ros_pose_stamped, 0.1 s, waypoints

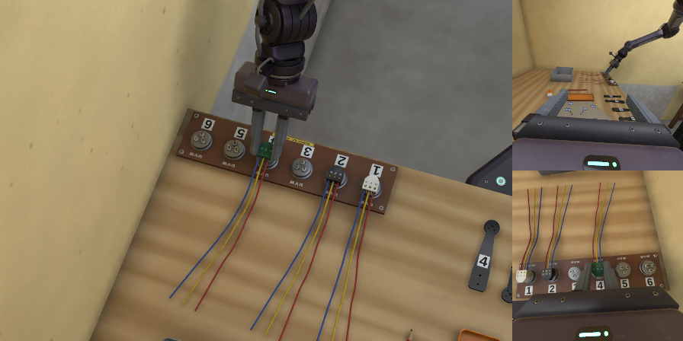R 301 -546 50, 54 5 -84, 8 -100 0, 21. L 455 97 181, -8 -99 -7, -100 8 3, 110. Camera 803 -270 1172, -37 -22 -90, -40 92 -6
right_pose: {position: {x: 0.3009, y: -0.5465, z: 0.0505}, orientation: {x: -0.959, y: -0.040, z: -0.281, w: 0.012}}
right_gripper: {position: 0.0215}
left_pose: {position: {x: 0.4548, y: 0.0968, z: 0.1815}, orientation: {x: 0.503, y: -0.532, z: 0.455, w: 0.508}}
left_gripper: {position: 0.1100}

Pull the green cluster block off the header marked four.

right_pose: {position: {x: 0.3208, y: -0.5448, z: 0.0544}, orientation: {x: -0.959, y: -0.040, z: -0.281, w: 0.012}}
right_gripper: {position: 0.0000}
left_pose: {position: {x: 0.4547, y: 0.0975, z: 0.1816}, orientation: {x: 0.502, y: -0.532, z: 0.455, w: 0.507}}
